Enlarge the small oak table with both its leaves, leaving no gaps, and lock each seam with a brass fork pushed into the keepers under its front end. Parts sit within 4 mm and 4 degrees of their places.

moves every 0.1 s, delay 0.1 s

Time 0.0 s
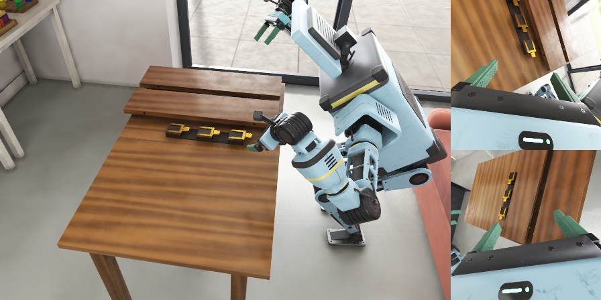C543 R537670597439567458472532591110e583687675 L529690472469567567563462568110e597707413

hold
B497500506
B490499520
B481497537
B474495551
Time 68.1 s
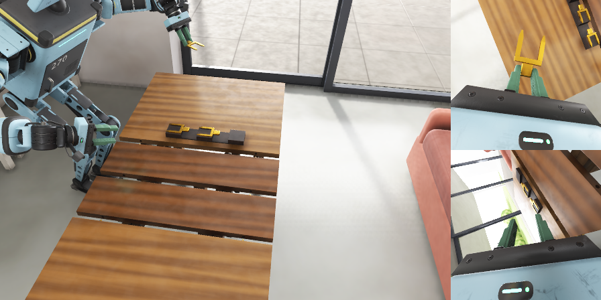C543 R409693477578537550469593480039e292677471 L459689624543582462433500426021e414674715

B495460511
B495461511
B495461511
B495461511
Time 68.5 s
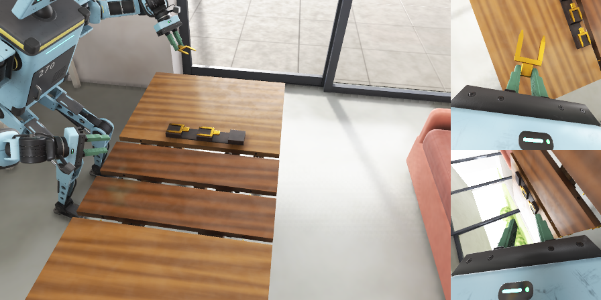C543 R405693465576537553470593479039e289677455 L450689614544582463435501424021e402674703

B495461510
B495462510
B496462510
B496463510
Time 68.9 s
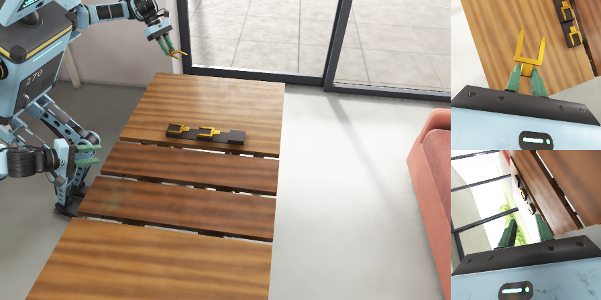C543 R402693453575537555470593478039e285677440 L441689604545582465438501422021e391674691

B495464510
B495464510
B496464510
B496465510
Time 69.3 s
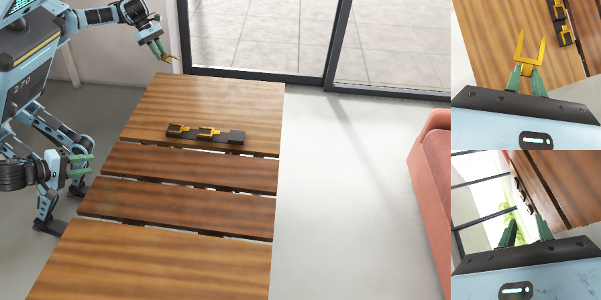C543 R399693442573537557471593477039e283677425 L434689594546582466440500420021e380674680

B496466509
B495467509
B495468509
B496468509
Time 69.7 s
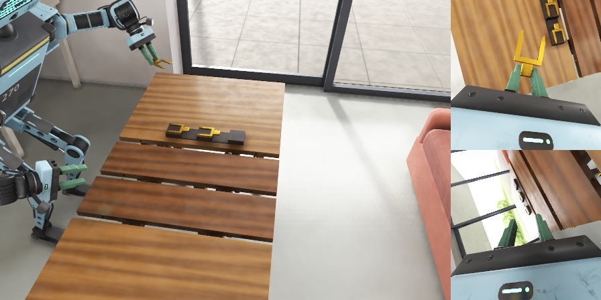C543 R397693432571537560472593476039e281677411 L427689584547582467442501418021e371674668

B497469508
B497470508
B496471508
B496472508
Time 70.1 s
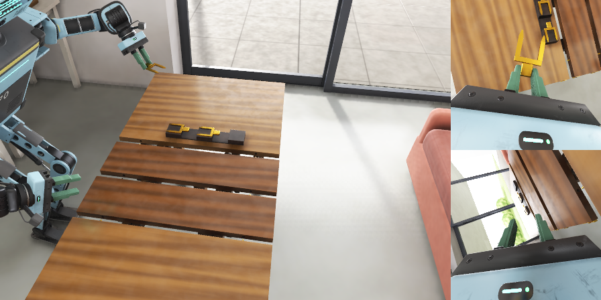C543 R395693422570537561472593475039e280677399 L421689576548582469445501417021e363674658

B496473507
B497473507
B497474507
B497476507
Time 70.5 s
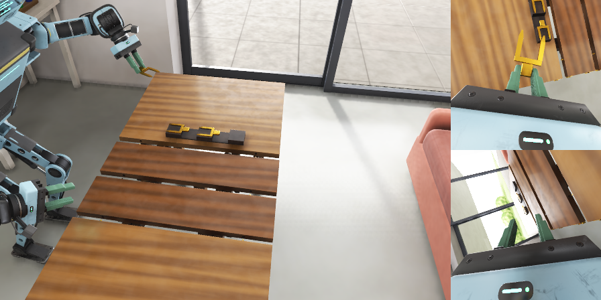C543 R393693414568537563473593474039e279677387 L416689568549582470447500416021e356674649

B497477506
B497478506
B497479506
B497480506
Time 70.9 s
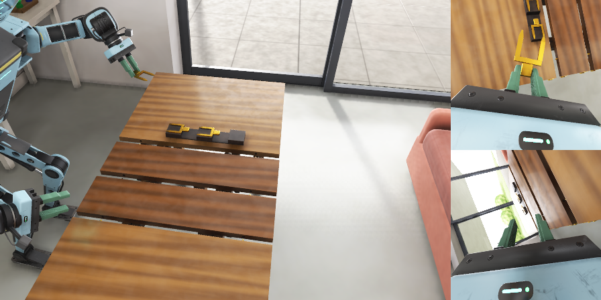C543 R392693407567537564473593474039e278677378 L412689561549582471448501414021e350674641

B498481505
B498482504
B498484504
B498485504
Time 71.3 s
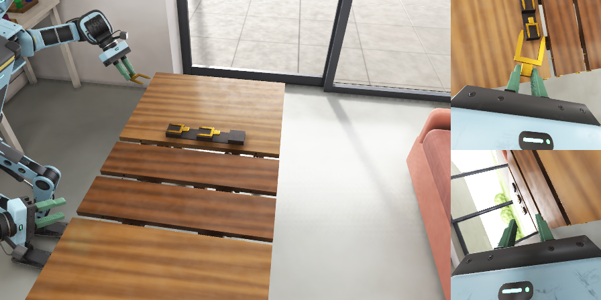C543 R391693401566537565474593474039e278677370 L409689555550582471449501414021e346674634

B498486504
B498487504
B498488504
B499490503
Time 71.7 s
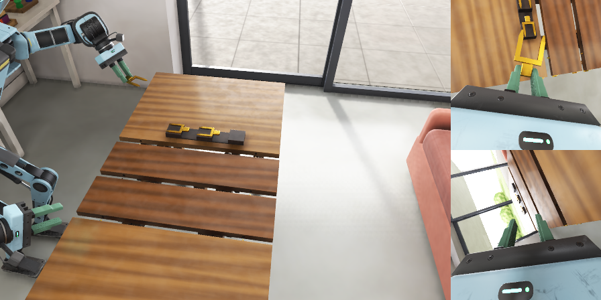C543 R391693397565537566474593473039e278677364 L407689552550582472451501413021e342674629

B499491502
B499492502
B499494502
B499495501
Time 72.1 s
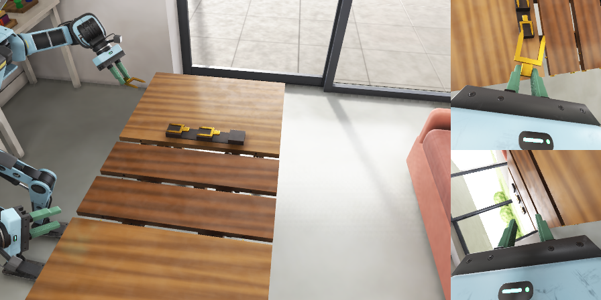C543 R391693394565537567474593473039e278677360 L405689549550582472451501413021e340674626

B499496501
B500497501
hold
hold
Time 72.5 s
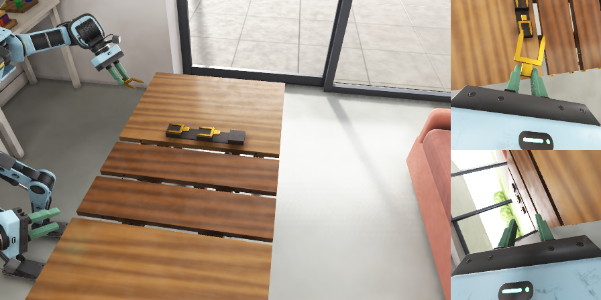C543 R390693393564537567474593473039e278677359 L404689548550582472451501413021e339674624

hold
hold
hold
R498502498500501500461 L498501497
R495505496501501499500 L496503494500499500500
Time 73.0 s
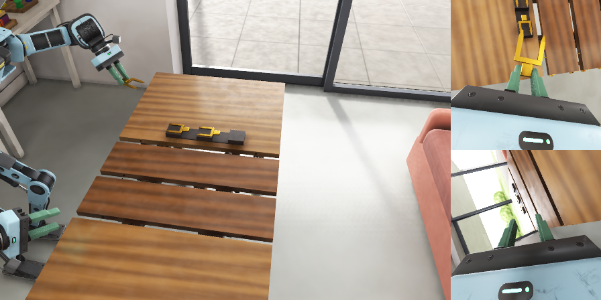C543 R391693393564537567474593473039e278677359 L405689548550582472451501413021e339674624

R489512491502503497500 L490508484500498500500
R482519485502505496500 L484513474500496500500
R476525479503507495500 L479517467500495500500
R473528476504508494500 L477518463500495500500
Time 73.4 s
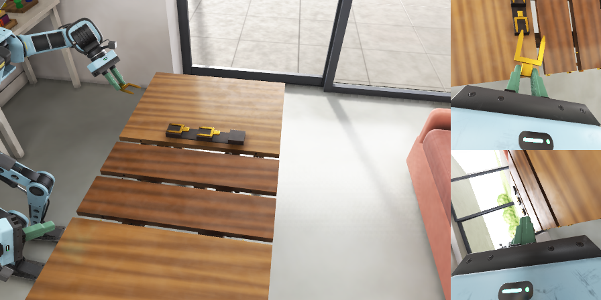C543 R386698389569533564476594476000e271676358 L400693541551582474454500411021e342676621

R473529476505508494500 L476520462500495501500
R473529477505508494500 L476520462500495501500
R472530476504508494500 L476520462500495500500
R472529475504508494500 L477519462500494500500e519511461
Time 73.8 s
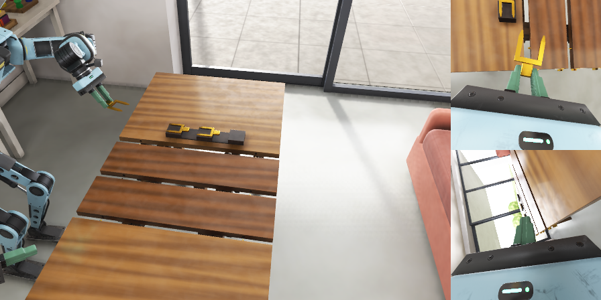C543 R374712379579523557482597485000e259671357 L390701525553582478462500408021e350682609

R474530476504508493500 L476520461500494500500
R477532478504508493500 L476519461500495500500e516506457
R483536481504509494500 L476520462500495500500e516493459
R488541484504509494500 L477521465500494500500e515485460
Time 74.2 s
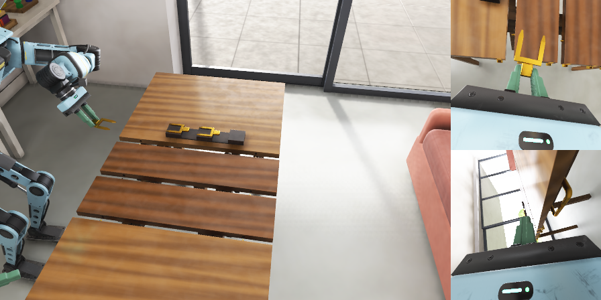C543 R362725368587512548490599492000e256671357 L379710508555582483470500405021e358687591

R494543487504508494500 L479526473500494500500e512483466
R499543490503507495500 L480531481500494501500e507491472
R507536494502505497500 L483534491500495501500e503497481
R513527497501503498500 L488532499500496500500e501502491
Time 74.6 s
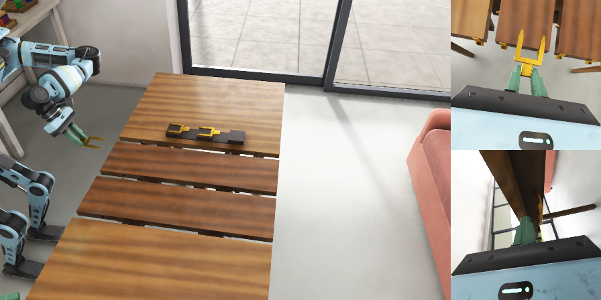C543 R359744362593502538498600499000e258687360 L369722495556582488479500402021e363681576

R512517499 L493522502499497500500
R507508500 L496511501
R503501499 L498504501500499500500
R501501500
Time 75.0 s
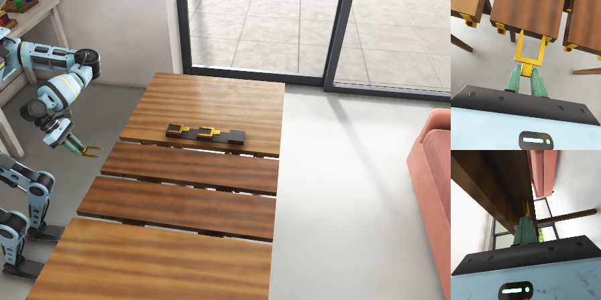C543 R363752361594500535500600500000e262697363 L366731495556582490483500401021e363683573

hold
hold
hold
R502500499
R506500498
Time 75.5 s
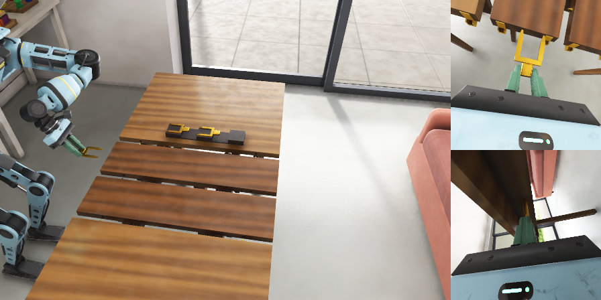C543 R364752361594500535500600500000e262697363 L365732495556582491484500401021e363683573

R516500496
R524500495
R527500497
R527500501e522507506
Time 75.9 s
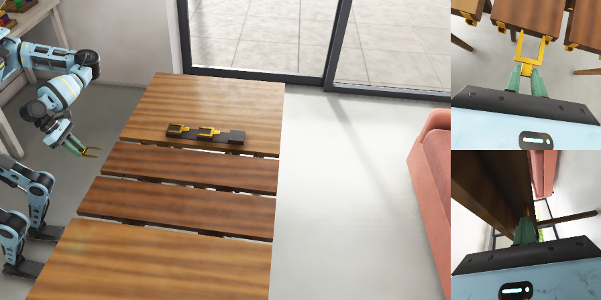C543 R370752360594500535500600500000e267700365 L365732495556582491484500401021e363683573

R520500509
R512500516
R506500520
R504499521
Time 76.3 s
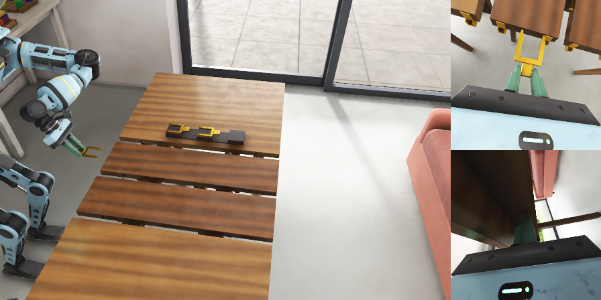C543 R379752363594500535500600500000e273703367 L366732495556582491484500401021e363683573

R504500524
R505500530
R505500530 L500500501
R505500529
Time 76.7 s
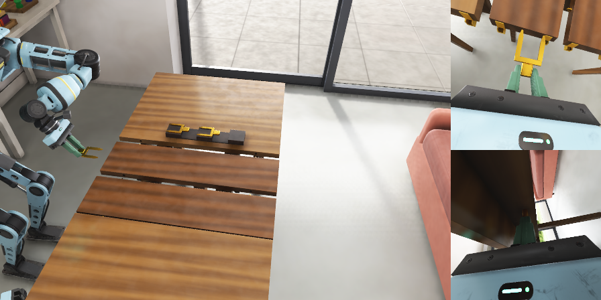C543 R380752370594501534500600499000e271703367 L365732495556582491484500401021e363683573

R505500531
R505500531
R505500529
R505500529
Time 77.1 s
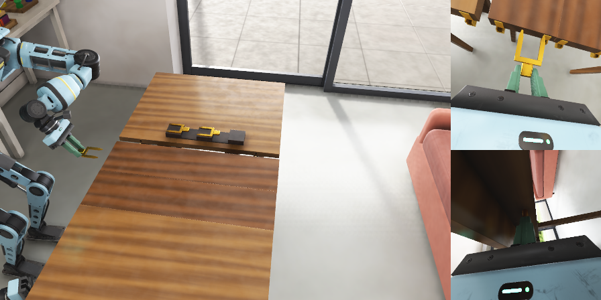C543 R382752378594501533499600499000e269704367 L365732495556582491484500401021e363683573

R504500524
R503500518
hold
R502500511
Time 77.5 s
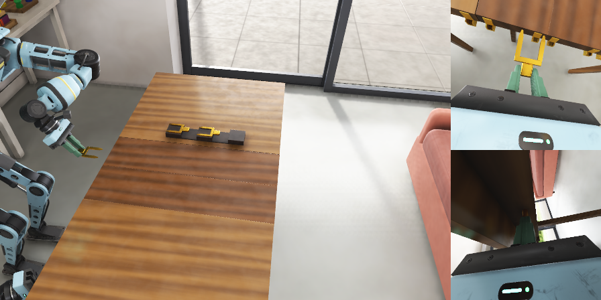C543 R383752384594501533500600499000e269706368 L365732495556582491484500401021e363683573

hold
hold
R499500504 L500502498
R495499496 L500506494
R484499484500500500500 L499511488500501499500
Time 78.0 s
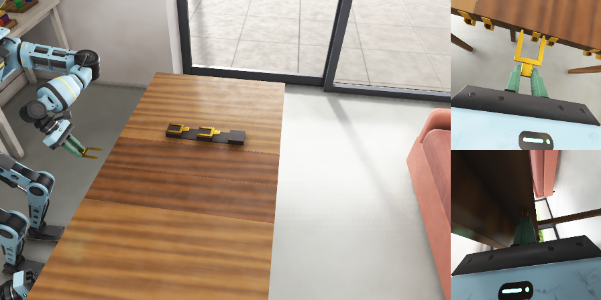C543 R382752384594500534500600500000e269706368 L365733494556582491484500401021e363684572

R473498474e485482489 L498514483
R462496483e479476487 L499516483500501500500
R457493496499500501500 L501517487500501500500
R466489502498497504500 L503515493
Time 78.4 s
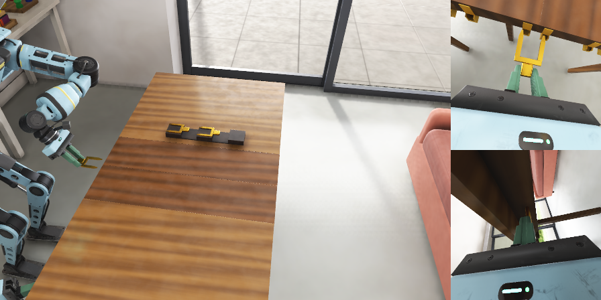C543 R369751376594501534499600499000e263699364 L365739487557582490483500402021e362688566

R481486503497494508500 L504512497
R493484502496491511500 L507508498
R499484502495489513500 L508503499
R500484501494489514500 L509501499
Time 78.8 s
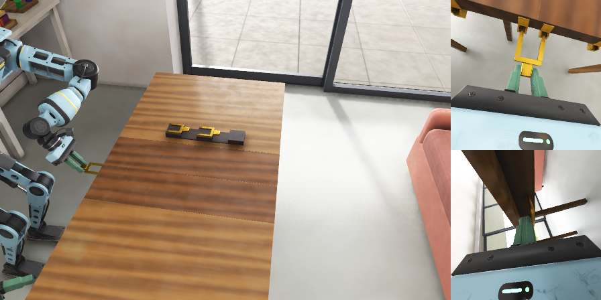C543 R361745377589515542486599493000e257684359 L367744486557582490482500402021e361690565

R499484501494490514500 L510500499
R499483500494490514500 L510499498
R499483500494490513500 L511499498e502494500
R500478499494490512500 L512499498
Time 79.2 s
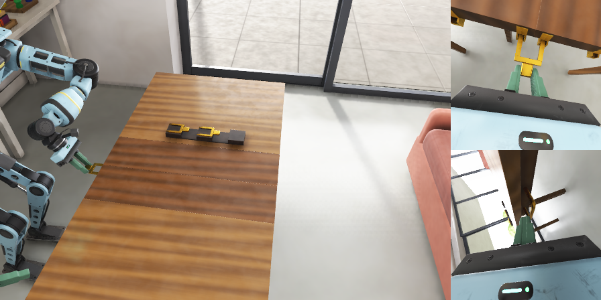C543 R361737378576537553468593481000e257673357 L372744485557582490482500402021e361690565

R500472498493490511500 L513500498
R501464497492490508500 L514500497
R502459497492490505500 L514499498
R502466498494492503500 L510499498
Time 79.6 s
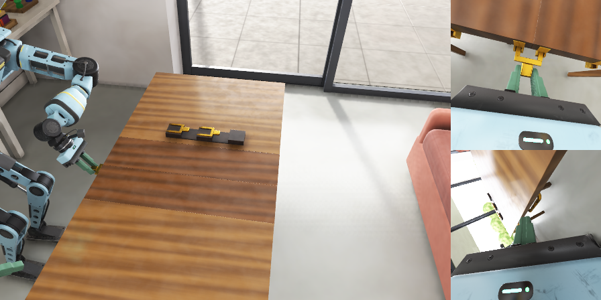C543 R362723377562553558460585465000e256667356 L378744484557582490482500402021e362688565

R501479498496495502500 L506499499
R501490499
hold
hold
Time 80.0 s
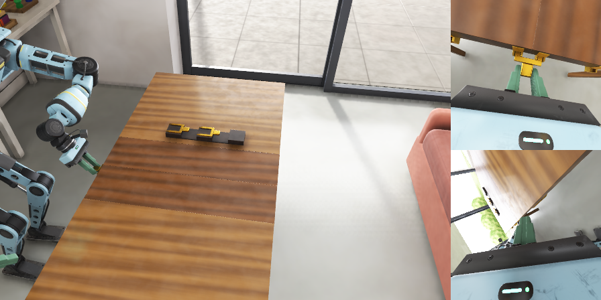C543 R362715376557557559460582459000e257665356 L379744484556582490482501402021e362688565

hold
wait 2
R500500500500500501539 L503500499499500499518
hold
R500500500500500500500 L501501500500500500500
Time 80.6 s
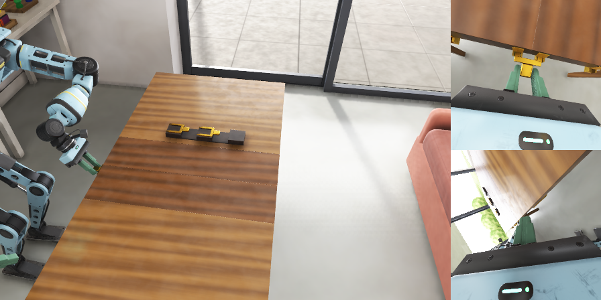C543 R362715376557558559460582459005e257666356 L380744484557582490482500402031e362688565

hold
hold
hold
R500500501499499499500 L498499500
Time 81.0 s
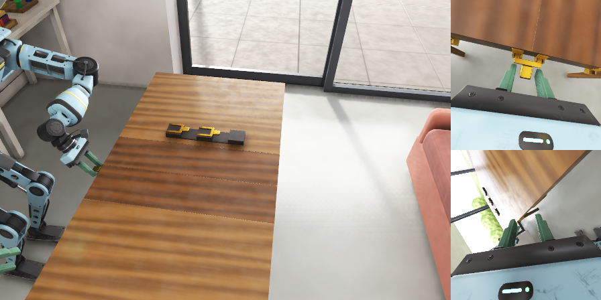C543 R362715376557558559460582459039e257666356 L380744484557582490482500402039e362688565

R500500503498497499500 L497498500
R499501509495491497500 L493494501
R499501516490483494500 L486488502
R499501522486477492500 L483478503
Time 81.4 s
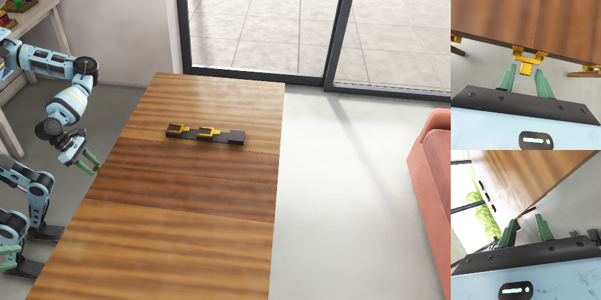C543 R362715379553559561467580450039e257666356 L378742484557582490482500402039e362687565

R498501526483474491500 L483467503501502500500e504482499
R498502526482473491500 L488465503504507502500
R498502526482472491500 L495471503508513504500
R498502526483472491500 L501480504512520505500
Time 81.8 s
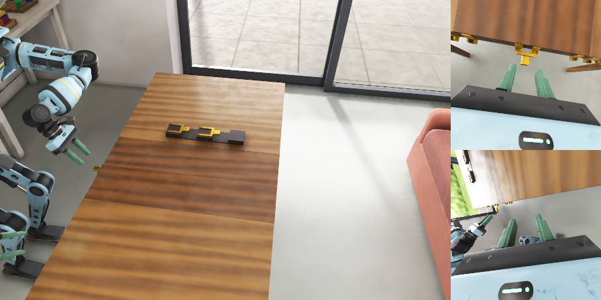C543 R361716390537569562503566425039e263672357 L372729485554583489475504403039e364681566

R499502525483473491500 L505488504515526506500
R499502526484472491500 L508492505517530507500
R498501525486471492500e523510504 L509493505517531507500
R498501525489469492500e524509505 L509492505516531507500
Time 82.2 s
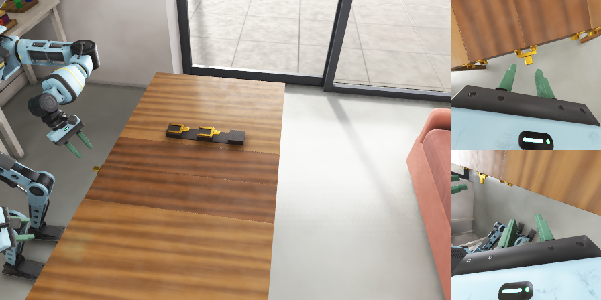C543 R360717402522581555545542421039e271678358 L374724487542590490438521424039e365671569

R498500526492468493500 L508492505514532508500
R498501526494468495500 L508492505512533508500
R498501526495467495500 L509493505510534508500e499487506
R498501525496466495500 L509493505509534508500e500490502
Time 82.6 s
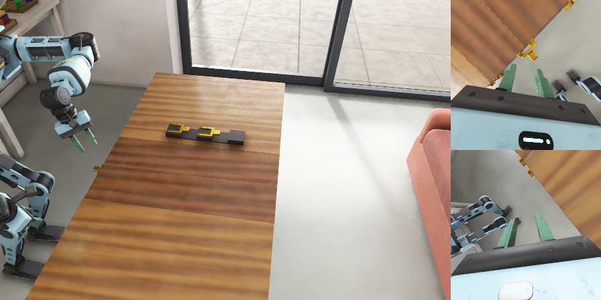C543 R359717413504586551582527449039e283683361 L378720490527596493408523469039e365664571

R497500525496466496500 L508493506509534508500e500493500
R498501525495467496500 L508495506508535508500
R499499525496467495500 L509497505506535508500
R498501525498467496500 L508503505504535509500
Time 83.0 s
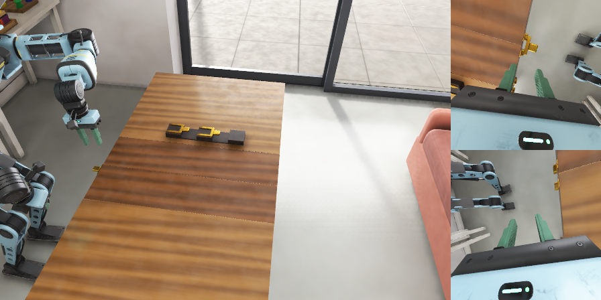C543 R359717425486590541598518495039e297687368 L382718492511599496403512521039e365661572

R499500525501467497500e529494516 L508503505502535509500
R498500525504467499500e527485513 L508503505502535509500
R498499525507467501500e527482514 L509503505501535509500
R498499526508467502500e528485518 L509503505499535509500
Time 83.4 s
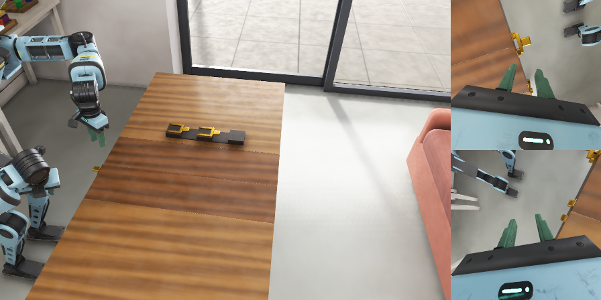C543 R358717436470590533589514544039e310685375 L385719494494600499427497568039e365663570

R498499526508467502500e528485521 L509503505497535509500
R498499525508467502500e528482523 L508503506495535510500
R498499524508467503500e527480525 L508503505494534510500
R499499523508468502500e526476526 L508503505494533510500
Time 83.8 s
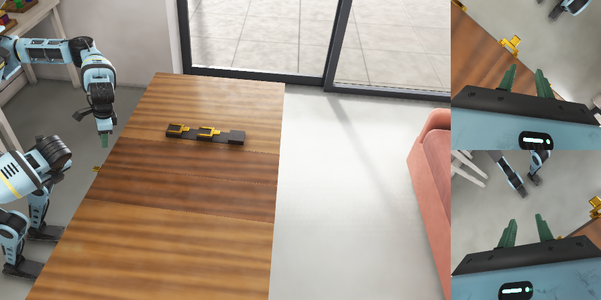C543 R357717447452585523555508583039e323678384 L389720497478598500472493596039e365666566

R500499521507470502500e523477527 L507502505495530509500
R500499515506477502500e517482522 L505502504496523507500
R499500509504487501500 L503501502498514504500
R500500503501494500500 L501501501499506501500
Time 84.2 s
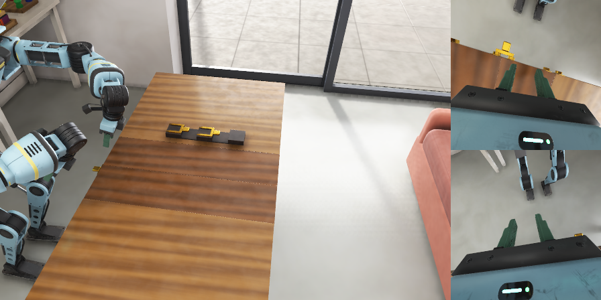C543 R357717455443582510518501598039e333668395 L392722499466594505512499599039e365668560

R500500501
R500500501 L501500501500500500500
hold
hold
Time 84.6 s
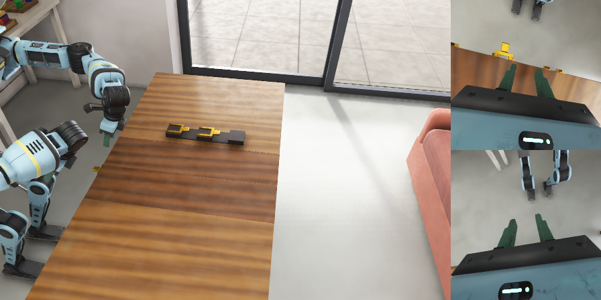C543 R356717456443582508515501599039e334668397 L392721499466594505515500599039e365668559

hold
B502501500
B508504500
B517507500
B527511500
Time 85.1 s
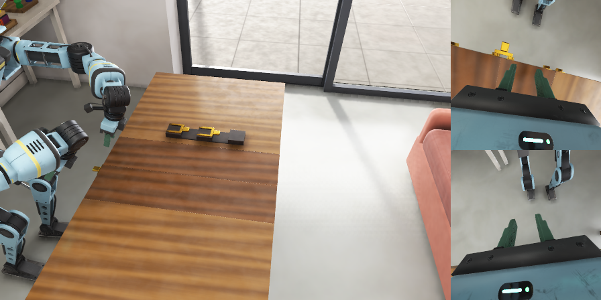C543 R357716456443582508515500599039e335668397 L393721499466594505515500599039e367668560

B535515500
B543518499
B548520499
B554522500
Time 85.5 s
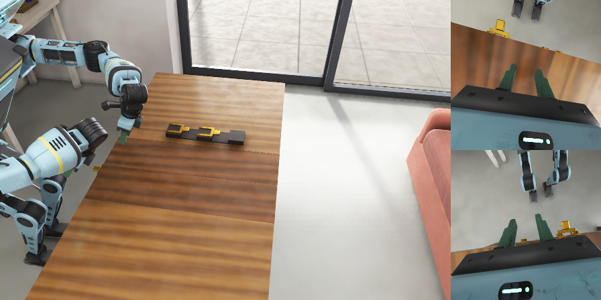C543 R373717460443582508515501599039e350668401 L409721503466594505515500599039e382668563

B557524500
B560525499
L500500500 B562526499
B562526500
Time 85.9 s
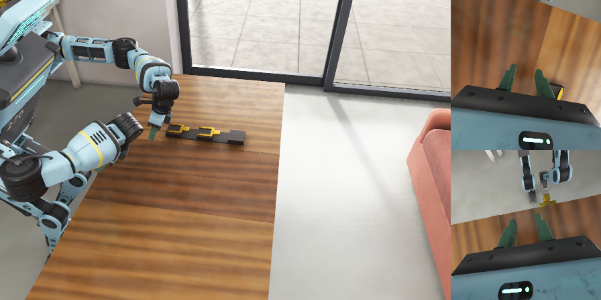C543 R400717466443582508515501599039e377668407 L435721509466594505515500599039e409668570

B561525500
B558524499
B553523499
B548521500
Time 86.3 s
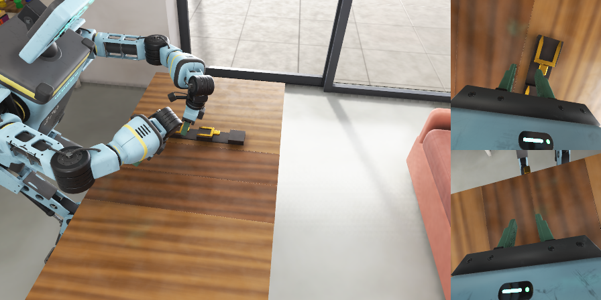C543 R428717473443582508515501599039e405668414 L464722516466594505515500599039e437668576

B543518500
B535514500
B527511499
B519508499
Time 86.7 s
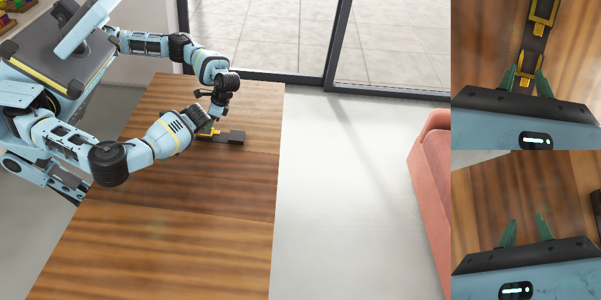C543 R449717478443582508515501599039e425668419 L484722521466594505515500599039e458668581

B510504500
hold
hold
hold
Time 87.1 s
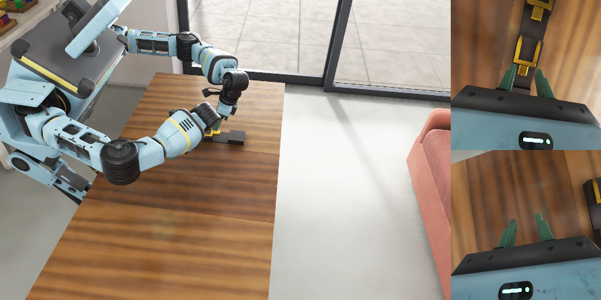C543 R454717479443582508515501599039e431668420 L490722522466594505515500599039e463668582

hold
hold
hold
hold
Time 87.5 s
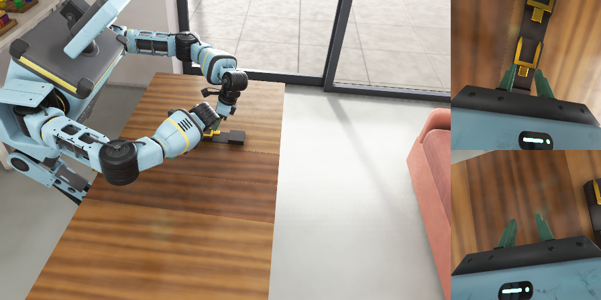C543 R454717479443582508515501599039e431668420 L489721522466594505515500599039e463668582

L502504500
L504509499500501500500
L507515498500502500500
L509519498500502500500
L505518499
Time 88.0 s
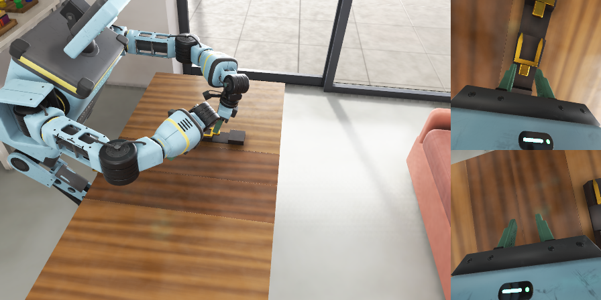C543 R454717479443582508515501599039e431668420 L491725521466594506517500599039e463670580

L501514500
L499509500
L499505500
hold
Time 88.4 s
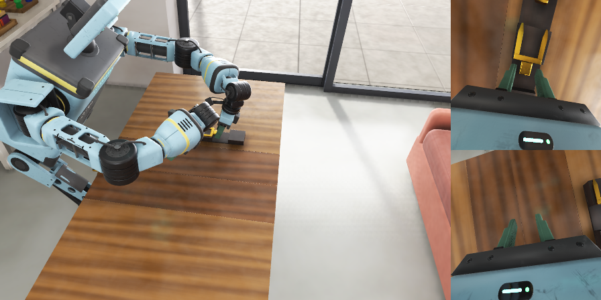C543 R454717479443582508515501599039e431668420 L492731521466594506518500598039e462673578

hold
hold
L500500500500500500461
hold
hold
